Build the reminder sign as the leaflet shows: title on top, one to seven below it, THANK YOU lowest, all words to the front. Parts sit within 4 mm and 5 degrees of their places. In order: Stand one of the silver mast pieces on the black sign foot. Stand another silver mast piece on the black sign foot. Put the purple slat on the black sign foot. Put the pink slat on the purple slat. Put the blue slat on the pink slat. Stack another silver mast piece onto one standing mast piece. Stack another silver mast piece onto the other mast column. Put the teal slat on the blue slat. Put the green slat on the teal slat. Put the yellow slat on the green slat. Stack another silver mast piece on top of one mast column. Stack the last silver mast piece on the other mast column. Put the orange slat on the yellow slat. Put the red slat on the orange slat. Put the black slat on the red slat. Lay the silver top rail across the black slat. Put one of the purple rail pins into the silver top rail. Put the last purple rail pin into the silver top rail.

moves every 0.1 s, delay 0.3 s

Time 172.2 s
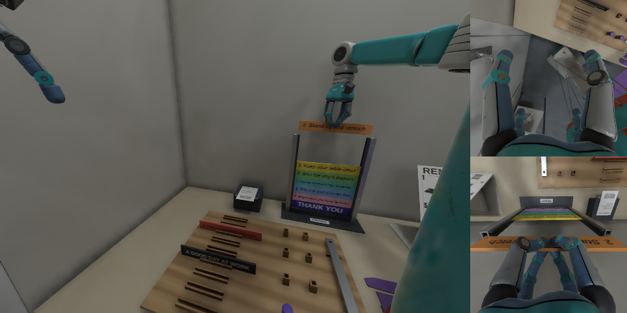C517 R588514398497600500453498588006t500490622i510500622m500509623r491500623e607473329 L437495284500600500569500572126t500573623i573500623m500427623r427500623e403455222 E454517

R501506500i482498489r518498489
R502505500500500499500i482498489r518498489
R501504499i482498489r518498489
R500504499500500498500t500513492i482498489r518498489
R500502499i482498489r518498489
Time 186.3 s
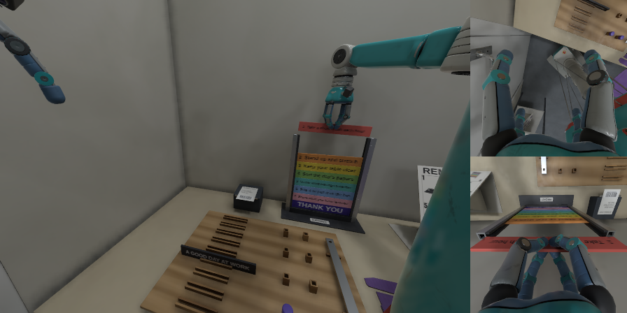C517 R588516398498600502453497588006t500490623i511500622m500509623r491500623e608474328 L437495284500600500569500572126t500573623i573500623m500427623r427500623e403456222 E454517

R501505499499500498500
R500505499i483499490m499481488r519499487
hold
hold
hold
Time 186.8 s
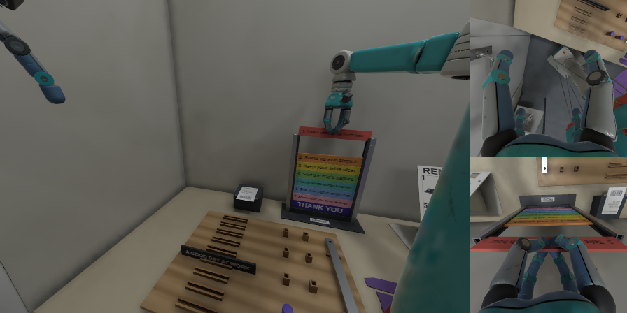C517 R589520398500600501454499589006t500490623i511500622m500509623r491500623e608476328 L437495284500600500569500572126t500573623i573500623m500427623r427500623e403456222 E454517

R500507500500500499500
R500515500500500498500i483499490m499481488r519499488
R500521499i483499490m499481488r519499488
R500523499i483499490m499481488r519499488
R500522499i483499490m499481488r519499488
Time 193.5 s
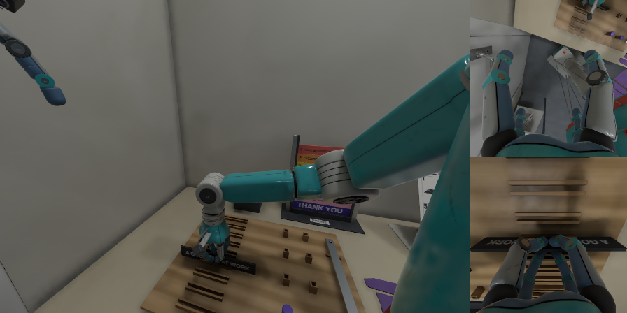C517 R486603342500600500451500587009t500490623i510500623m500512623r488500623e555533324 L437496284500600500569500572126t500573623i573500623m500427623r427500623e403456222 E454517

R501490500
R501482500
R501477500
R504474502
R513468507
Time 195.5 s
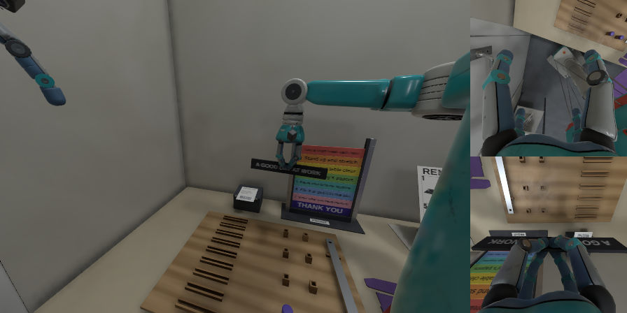C517 R544542374497600499452499588006t500491623i509500622m500510623r489500623e602493331 L437496284500600500569500572126t500573623i573500623m500427623r427500623e403456222 E454517

R547460525
R547460525500500500500m499482489
R547463526m499482489
R546470525m499482489
R536487519501500500500m499482489
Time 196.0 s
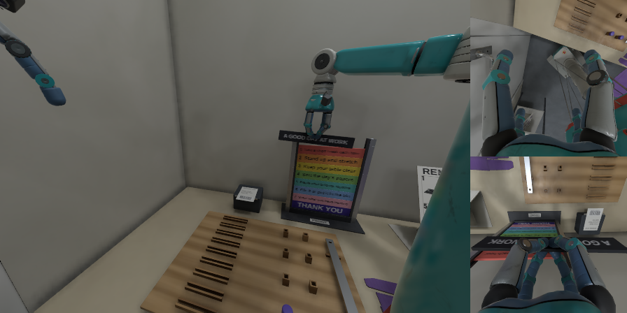C517 R569520388496600499452499588006t500491623i509500622m500511623r489500623e609477327 L437496284500600500569500572126t500573623i573500623m500427623r427500623e403456222 E454517

R523503512i484499490m499482489
R511510505i484499490m499482489
R503509501500500500500i484499490m498482489
R500505499i484499490m498482489
Ri484499490m498482489r519499488
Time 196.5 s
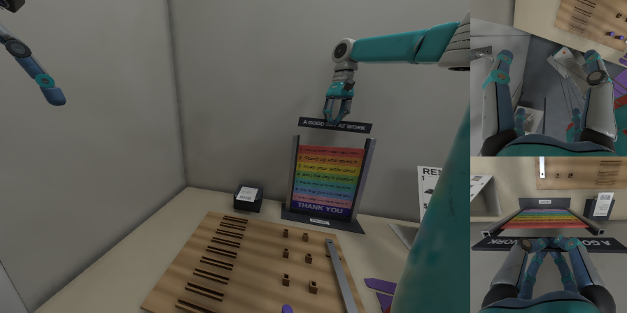C517 R588513398496600500452498588006t500491623i509500622m500511623r489500623e607472329 L437496284500600500569500572126t500573623i573500623m500427623r427500623e403456222 E454517

Ri484499490m498482489r519499488
Ri484499490m498482489r519499488
Ri484499490m498482489r519499488
Ri484499490m498482489r519499488
R501500500i484499490m498482489r519499488
R501503500500501498500i484499490m498482489r519499488
R501506500501501496500i484499490m498482489r519499488
R501506499i484499490m498482489r519499488
R501506499500500498500i484499490m498482489r519499488
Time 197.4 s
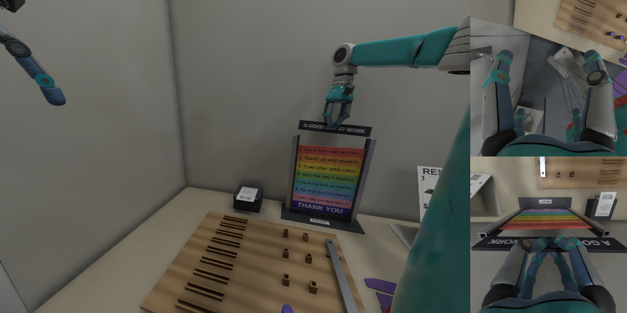C517 R588515398496600500452498588006t500491623i509500622m500511623r489500623e607474329 L437496284500600500569500572126t500573623i573500623m500427623r427500623e403456222 E454517

R501505499t499513491i484499490m498482489r519499488
R502505499500500499500i484499490m498482489r519499488
R501505499500500499500t499513492i484499491m498482490r519499489
R500504499499500498500t499513492i484499490m498482489r519499488
Rt499513492i484499490m498482489r519499488
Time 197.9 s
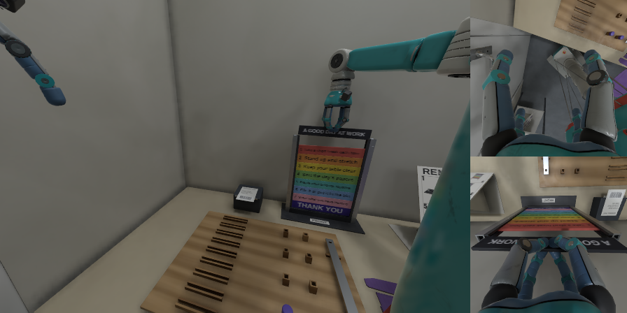C517 R588519398500600500453500588006t500491623i509500622m500511623r489500623e607475329 L437496284500600500569500572126t500573623i573500623m500427623r427500623e403456222 E454517

Rt499513492i484499490m498482489r519499488
Rt499513492i484499490m498482489r519499488
Rt499513492i484499490m498482489r519499488
R500500500t499513492i484499490m498482489r519499488
R500508500t499513492i484499490m498482489r519499488
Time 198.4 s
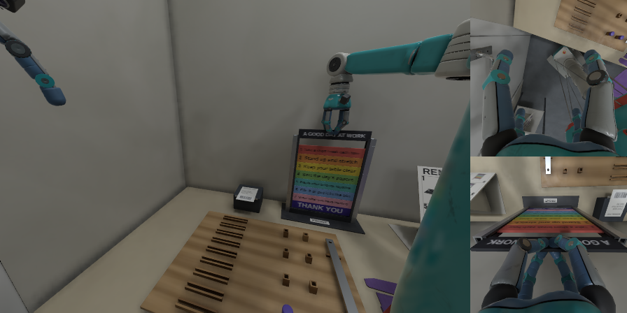C517 R589521398502600499453502588006t500491622i509500622m500511623r489500623e607476329 L437496284500600500569500572126t500573623i573500623m500427623r427500623e403456222 E454517

R499515500500500499500t499513492i484499490m497482489r519499488
R500515499t499513492i484499490m497482489r519499488
R500510499t499513492i484499490m497482489r519499488
R500505499t499513492i484499490m497482489r519499488
Rt499513492i484499490m497482489r519499488
Rt499513492i484499490m497482489r519499488
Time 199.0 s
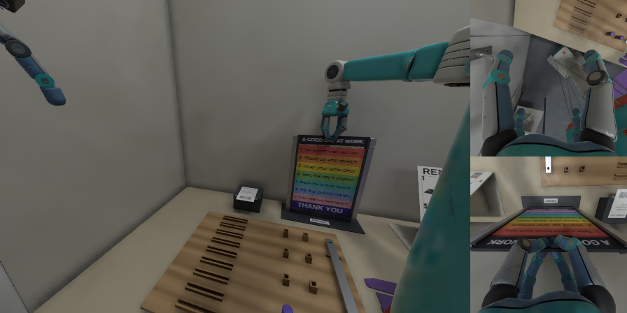C517 R588527398503600499453502588006t500491622i509500622m500511623r489500623e607479329 L437496284500600500569500572126t500573623i573500623m500427623r427500623e403456222 E454517

Rt499513492i484499490m497482489r519499488
Rt499510494i488499493m498486492r515499492
R501499499t500503498i496500498m499495498r505500498
R501498499t500499500i501500500m500501500r499500500
R501497500t500498500i502500500m500502500r498500500
R501496500t500497500i503500500m500503500r497500500
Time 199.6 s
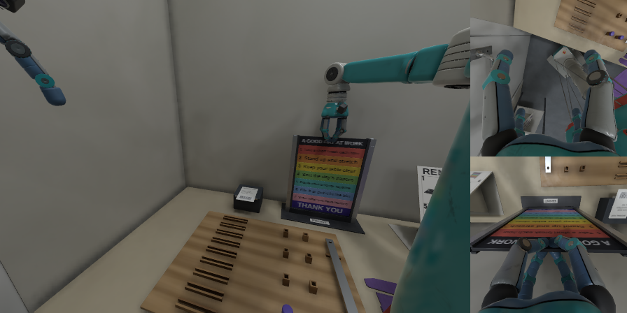C517 R588528398503600499453502588006t500491622i509500622m500511623r489500623e607479329 L437496284500600500569500572126t500573623i573500623m500427623r427500623e403456222 E454517

R501488499t500496500i504500500m500504500r496500500
R500479499t500486500i514500500m500513500r487500500
R499473497500499500500t500479500i522500500m500520500r480500499
R499472494500497500500t500479500i522500501m500521500r480500500
R497482484500493500500i515500501
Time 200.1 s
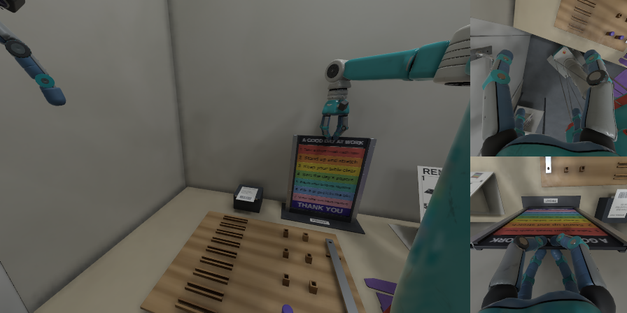C517 R588524398503600499453502588015t500486623i514500622m500515623r485500623e607478329 L437496284500600500569500572126t500573623i573500623m500427623r427500623e403456222 E454517

R495494475500490500500m500508500e518500484
R494500470499488501500i503500500m500503500
R494506469499487501500
R492522467500482501500e521520480
R492539464499477501500e520527478
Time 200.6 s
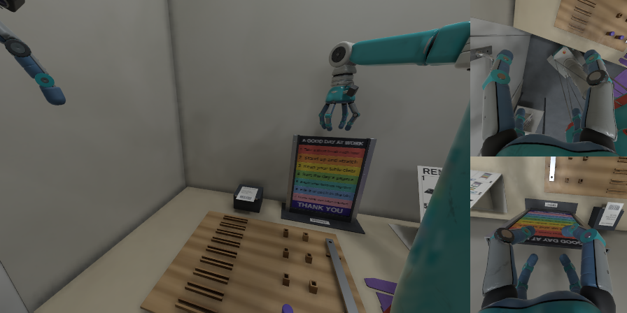C517 R586516390504600500443502582059t500464623i536500623m500536623r464500623e611473325 L437496284500600500569500572126t500573623i573500623m500427623r427500623e403455222 E454517

R492547462499474501500e519528476
R491549463499474501500
R491549463499474501500
R490548464499474501500
R491549464500475501500
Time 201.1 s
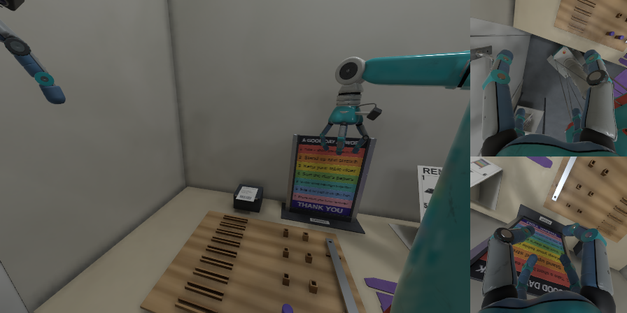C517 R581533372503600500416502554060t500463623i537500623m500537623r464500623e622485314 L437495284500600500569500572126t500573623i573500623m500427623r427500623e403455222 E454517

R491549464500475502500
R490549463499474502500
R490549463500474501500
R490548463500475501500
R491548464500475501500
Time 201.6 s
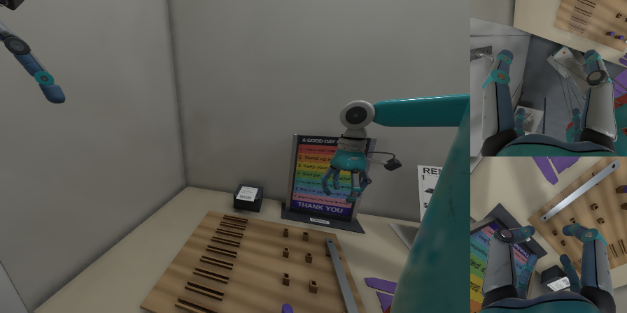C517 R576561352501600500400501508060t500463623i537500623m500537623r464500623e627496303 L437495284500600500569500572126t500573623i573500623m500427623r427500623e403455222 E454517

R491547465500475501500
R491544468500478501500
R494536478500485501500
R498527489500492501500
R500517496500497500500
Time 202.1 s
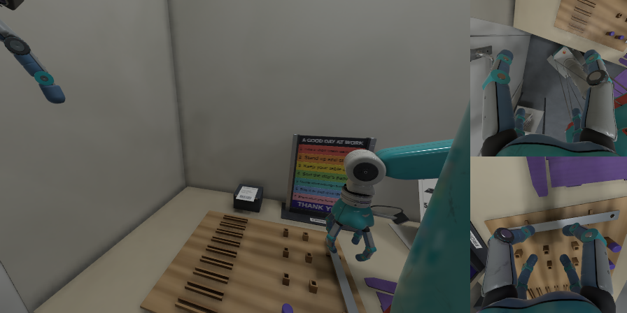C517 R571587333501600500408500461060t500463623i537500623m500537623r464500623e627505297 L437495284500600500569500572126t500573623i573500623m500427623r427500623e403455222 E454517

R500510499
R500504500
hold
hold
R502507500500499500500t500505500i495500500m500495500r505500500
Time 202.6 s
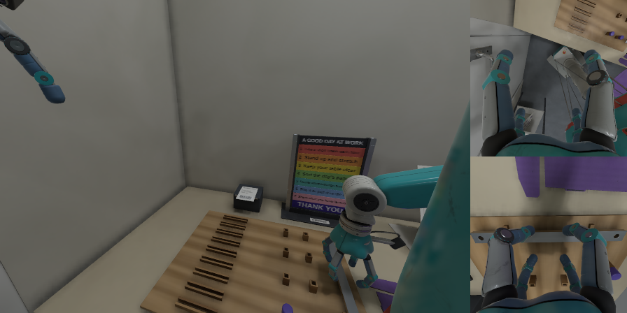C517 R570599329500600500413500451060t500463623i537500623m500537623r464500623e625513295 L437495284500600500569500572126t500573623i573500623m500427623r427500623e403455222 E454517

R502515500500498500500
R501515500i495500500m500495500r505500500
R500509500t500504500i495500500m500495500r505500500
R500504500t500504500i495500500m500495500r505500500
Rt500504500i495500500m500495500r505500500
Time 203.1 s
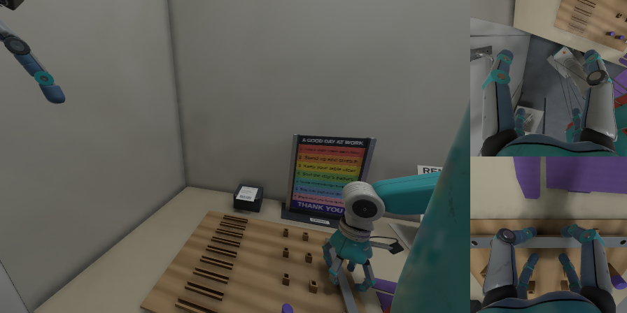C517 R570604329500600500413500450052t500467623i533500623m500533623r467500623e624514295 L437495284500600500569500572126t500573623i573500623m500427623r427500623e403455222 E454517

Rt500504500i495500500m500495500r505500500
Rt500504500i495500500m500495500r505500500
Rt500504500i495500500m500495500r505500500
Rt500504500i495500500m500495500r505500500
Rt500504500i495500500m500495500r505500500
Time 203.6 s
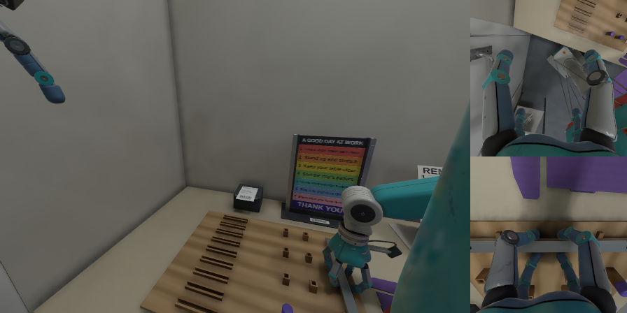C517 R570606329500600500413500450040t500473623i527500623m500527623r474500623e623516295 L437495284500600500569500572126t500573623i573500623m500427623r427500623e403455222 E454517

Rt500501500i498500499m500498499r502500499
Rt500505498i491500496m500491496r509500496
Rt500510495i483500492m500484492r516500492
Rt500513494i480500490m500480490r520500490
hold
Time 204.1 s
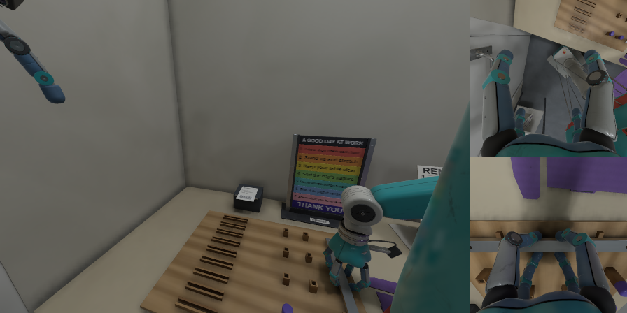C517 R570605329500600500413500450033t500476623i523500624m500523624r477500624e623516295 L437495284500600500569500572126t500573623i573500623m500427623r427500623e403455222 E454517

Rm500482492r518500492
hold
R500497499r517500492
R500489499
R501479501e506490500
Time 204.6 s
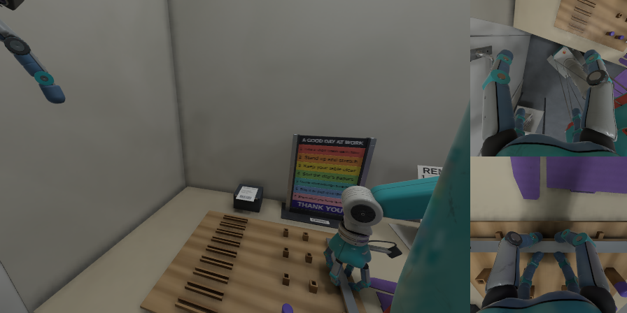C517 R570606329500600500413500450029t500478622i521500622m500521622r480500622e623516295 L437495284500600500569500572126t500573623i573500623m500427623r427500623e403455222 E454517

R502470504500503500500
R503463508500507500500
R505455518500514500500
R507449526499520500500
R509447531499523500500
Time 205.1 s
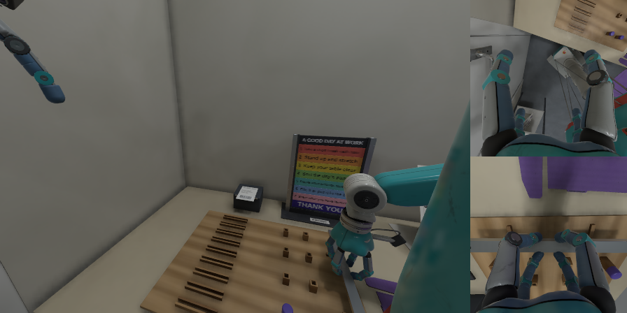C517 R571596330500600500412500453029t500478622i521500622m500521622r480500622e625512295 L437495284500600500569500572126t500573623i573500623m500427623r427500623e403455222 E454517

R509446533500524500500e503479508
R510446533500525500500e501484507
R510446532499525500500
R510447533499525499500
R509447533499525499500
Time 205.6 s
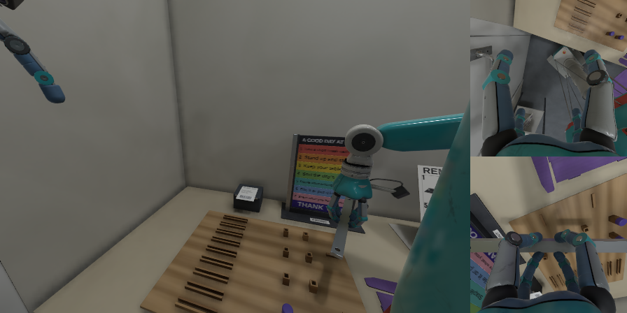C517 R574569345499600500400499490029t500478622i521500622m500521622r480500622e629499299 L437495284500600500569500572126t500573623i573500623m500427623r427500623e403455222 E454517

R509446533500525500500
R509446533500525500500
R509446533499525499500
R509448534499525499500
R510454538500525499500
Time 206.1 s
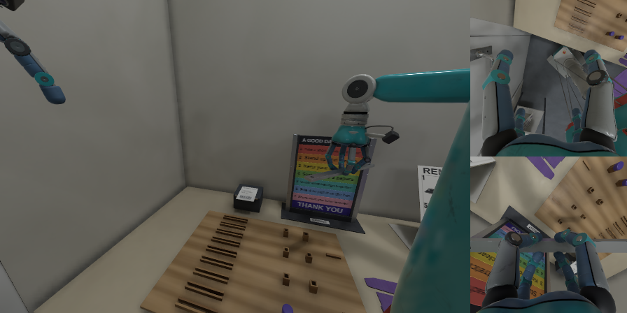C517 R579540363499600499407499537029t500478622i521500622m500521622r480500622e627490306 L437496284500600500570500572126t500573623i573500623m500427623r427500623e403455222 E454517

R511462541500524499500
R509476533499518499500
R506489523500511500500e486477512
R505496517500508500500e488478508
R505497516500507500500
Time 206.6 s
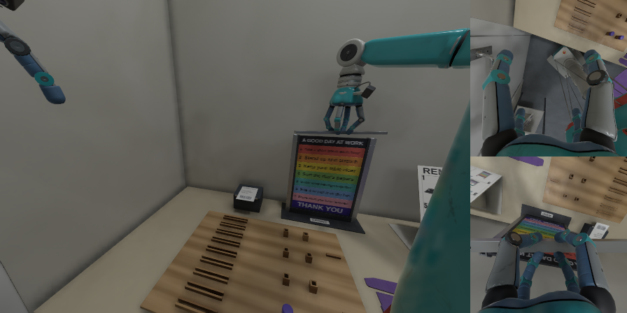C517 R584516383499600497433501574029t500478622i521500622m500521622r480500622e618476319 L437495284500600500570500572126t500573623i573500623m500427623r427500623e403455222 E454517

R505496517501507500500
R505495518501507500500e487498512
R505501516500507500500
R504511514500506500500
R502514510500504499500
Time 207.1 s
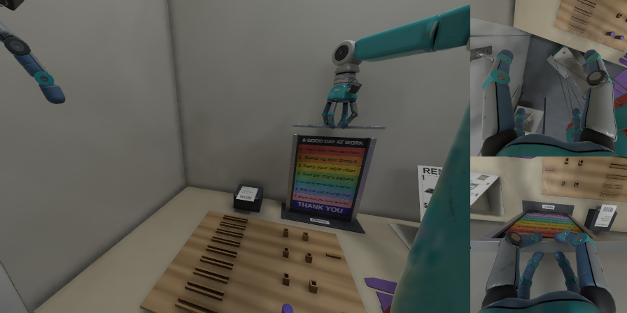C517 R587514393498600498445501584029t500478622i521500622m500521622r480500622e610465324 L437495284500600500569500572126t500573623i573500623m500427623r427500623e403455222 E454517

R500510504
R500505500
hold
hold
hold
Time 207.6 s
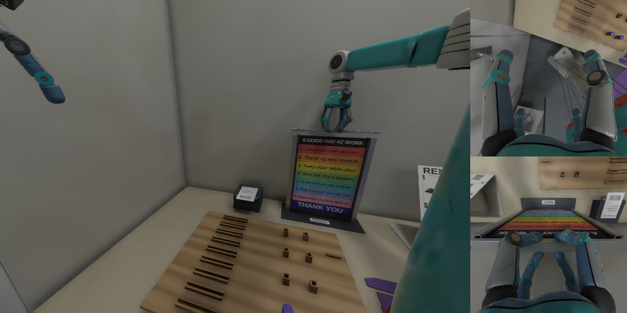C517 R589519398499600497452502588029t500478622i521500622m500521622r480500622e606471329 L437495284500600500569500572126t500573623i573500623m500427623r427500623e403455222 E454517

R500499499
R502503498501500501500
R503506497502499501500
R502506497
R501504498
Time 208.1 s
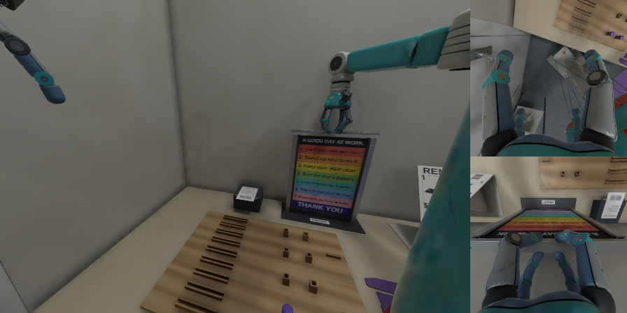C517 R589520398499600498452501588029t500478622i521500622m500521622r480500622e606472329 L437495284500600500569500572126t500573623i573500623m500427623r427500623e403455222 E454517

R500502500
hold
Rt500512494i482499491m501483492r517499492
Ri482499491m501483492r517499492
R501500499i482499492m501483492r517499492
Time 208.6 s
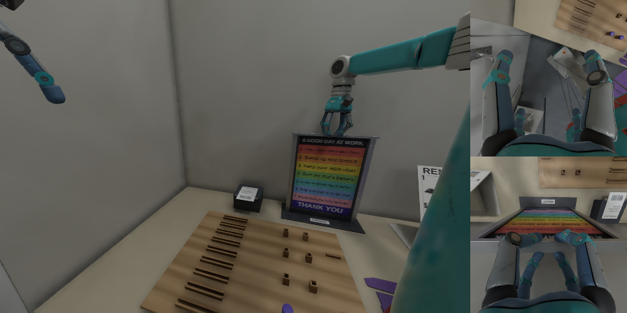C517 R589523398498600499451500587029t500478622i521500622m500521622r480500622e608472328 L437495284500600500569500572126t500573623i573500623m500427623r427500623e403455222 E454517

hold
Rt500511495i483499492m501483492r516499492
Rt500505498i491499497m501492497r508499497
R501498499t500499500i499500500m500500501r500500501
Rt500498500i501500500m500502500r498500500
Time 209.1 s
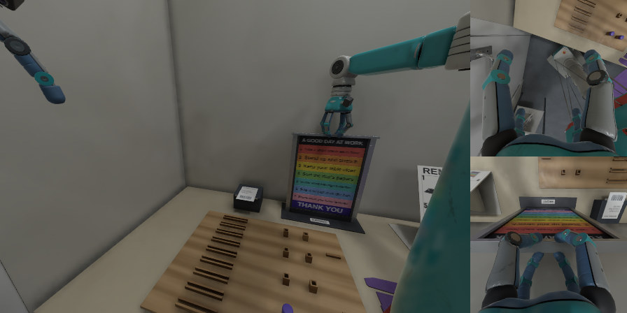C517 R589523398498600499451500587029t500478622i521500622m500521622r480500622e608472328 L437495284500600500570500572126t500573623i573500623m500427623r427500623e403455222 E454517

R500497500t500498500i502500500m500503500r497500500
R500491500t500497499i503500499m500503499r497500499
R501483500t500498500
R499476494i503500500m500503500r497500500
R495474486t500499501r497500501e507481490
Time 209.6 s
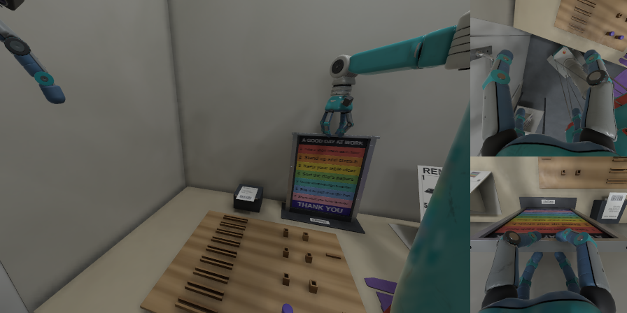C517 R589522398498600499451500587035t500475622i524500623m500524623r477500623e608472328 L437495284500600500569500572126t500573623i573500623m500427623r427500623e403455222 E454517

R491481479t500499501i503500501m500503501r497500501e512490487
R488496474t500498501e516505487
R488507472r498500500e519516485
R489510472500501500500e518520486
R486517467e517524486
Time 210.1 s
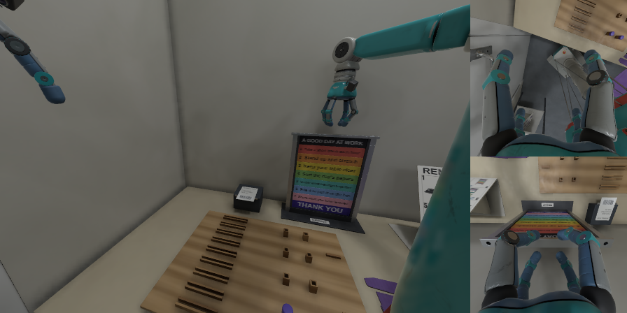C517 R586513392498600499451500587041t500473623i527500623m500527623r473500623e610465325 L437495284500600500569500572126t500573623i573500623m500427623r427500623e403455222 E454517

R481528460500500499500e518524482
R479535455
R479537454
R478537454
R477537454500500500500
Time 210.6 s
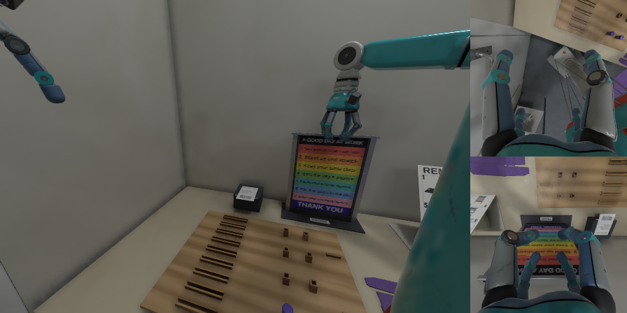C517 R577523373499600500451500587043t500472623i528500623m500528623r471500623e620476316 L437495284500600500569500572126t500573623i573500623m500427623r427500623e403455222 E454517

R476537455e504519491
R474538457e500519496
R471538460e494516504
R469538462e489517510
R471538460500500500500e489525508
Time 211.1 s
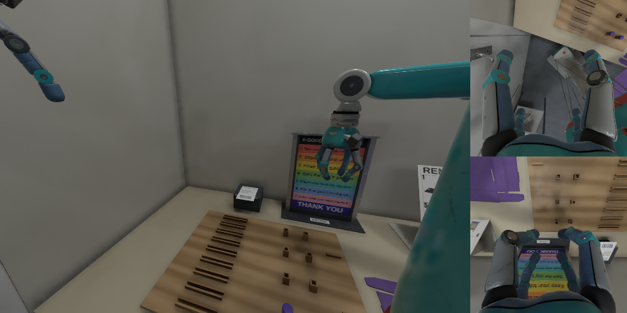C517 R565545349500600500451500587043t500472623i528500623m500528623r471500623e625487309 L437495284500600500569500572126t500573623i573500623m500427623r427500623e403455222 E454517

R476538457
R481538454
R484537452
R486536452500500500500
R487535453
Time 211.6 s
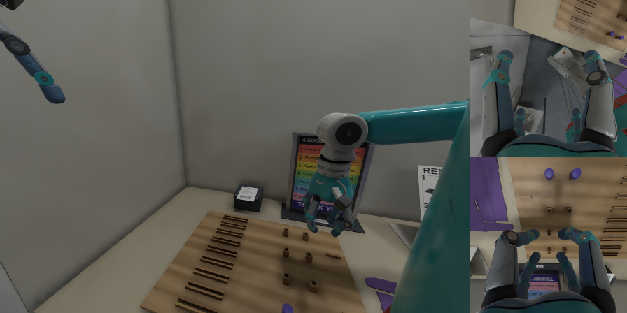C517 R550566327500600500451500587043t500472623i528500623m500528623r471500623e621499312 L437495284500600500569500572126t500573623i573500623m500427623r427500623e403455222 E454517

R490532462
R494527476
R498521489
R500514496
R501507500
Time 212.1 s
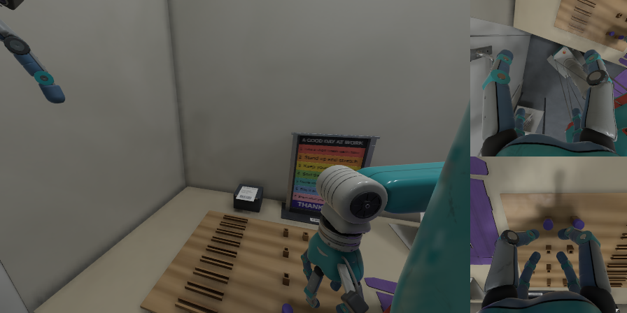C517 R543586304500600500451500587043t500472623i528500623m500528623r471500623e615521304 L437495284500600500569500572126t500573623i573500623m500427623r427500623e403455222 E454517

R501502500
hold
hold
R500500500t500501500i499500500m500499500r501500500
R500508499t500505500i495500500m500495500r505500500
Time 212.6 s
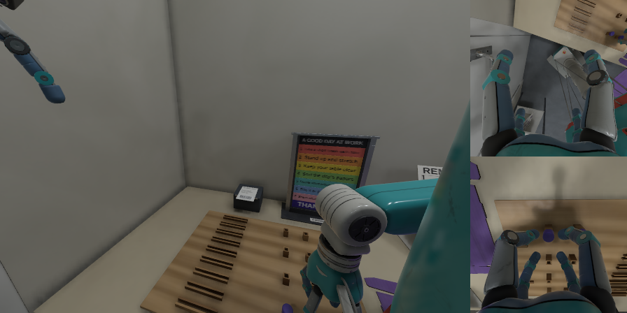C517 R543592303500600500451500587043t500472623i528500623m500528623r471500623e614525301 L437495284500600500569500572126t500573623i573500623m500427623r427500623e403455222 E454517

R501516498
R501515499t500505500i495500500m500495500r505500500
R501510499t500505500i495500500m500494500r505500500
R500505500t500505500i495500500m500495500r505500500
R500501500t500505500i495500500m500494500r505500500
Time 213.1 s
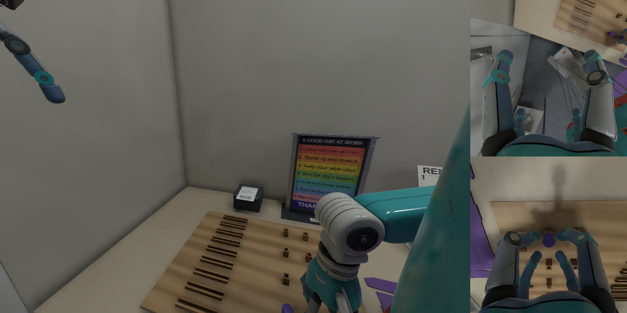C517 R543596302500600500451500587035t500476623i525500623m500524623r475500623e613526299 L437495284500600500569500572126t500573623i573500623m500427623r427500623e403455222 E454517

Rt500505500i495500500m500494500r505500500
Rt500505500i495500500m500494500r505500500
Rt500505500i495500500m500494500r505500500
Rt500502500i494500500m500498500r505500500
Rt500500499i499500500m500499499r505500500
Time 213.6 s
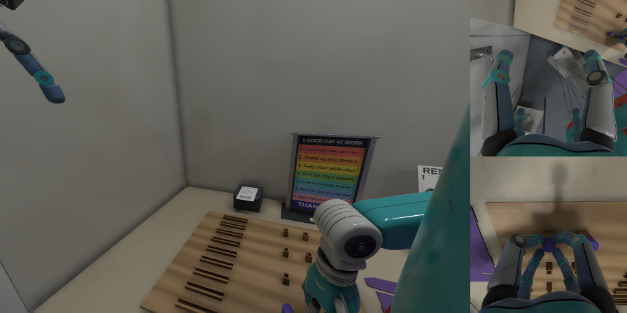C517 R543598302500600500451500587021t500483623i518500623m500517624r482500623e613527299 L437495284500600500569500572126t500573623i573500623m500427623r427500623e403455222 E454517

Rt500504498i495500498m500493497r504500498
Rt500510495i487500493m500485493r511500494
Rt500515493i480500489m500479489r517500490
Rt500513494i481500490m500481490
Ri482500490
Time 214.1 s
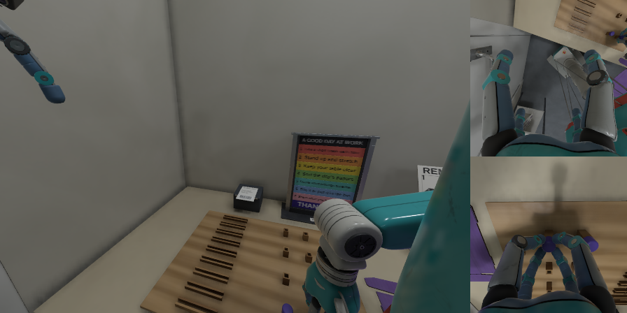C517 R543598302500600500451500587018t500484623i516500624m500515624r485500624e613527299 L437495284500600500569500572126t500573623i573500623m500427623r427500623e403455222 E454517

hold
hold
R500489500
R500480500
R501476500
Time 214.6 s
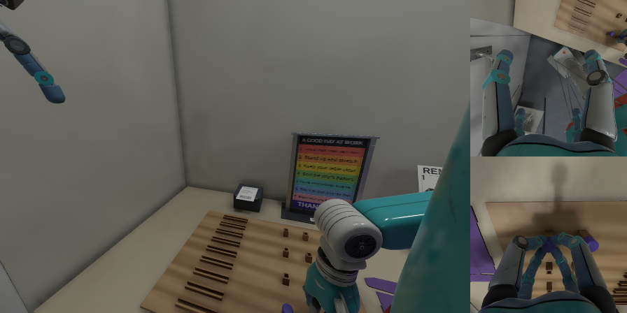C517 R543598302500600500451500587015t500486623i515500623m500515624r486500623e613527299 L437495284500600500569500572126t500573623i573500623m500427623r427500623e403455222 E454517

R501475500
R502472502
R504468507
R509465521
R514464534
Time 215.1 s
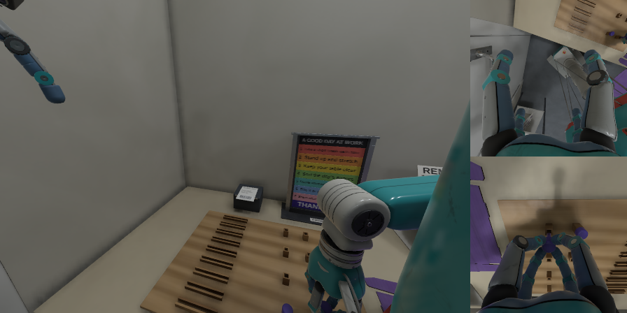C517 R543588302500600500451500587015t500486623i515500623m500514624r486500623e614524301 L437495284500600500569500572126t500573623i573500623m500427623r427500623e403455222 E454517

R519463542
R523463546e516449509
R526464546e515453501
R529464544500501500500e513460495
R534463538e517471484
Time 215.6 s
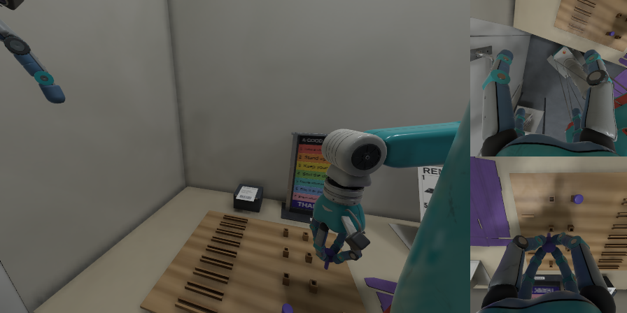C517 R550569318500600500451500587015t500486623i515500623m500514624r486500623e620506309 L437495284500600500569500572126t500573623i573500623m500427623r427500623e403455222 E454517

R539462532e517483477
R544462527t500514492i480500488m500479488r519500489
R546463525
R545464528
R541464533
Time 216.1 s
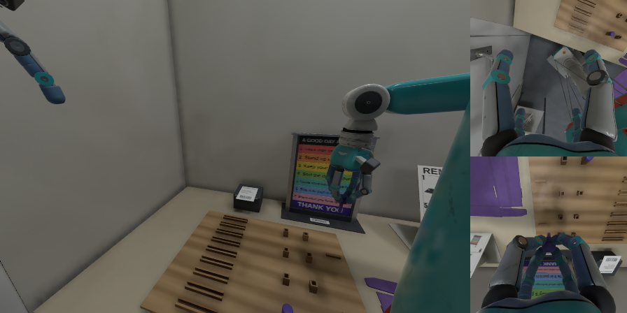C517 R568549339499600499452500588015t500486623i515500623m500514624r486500623e629487303 L437495284500600500569500572126t500573623i573500623m500427623r427500623e403455222 E454517

R538464537
R536464539
R535463540
R535463540
R535464540e488478521 Le500499500
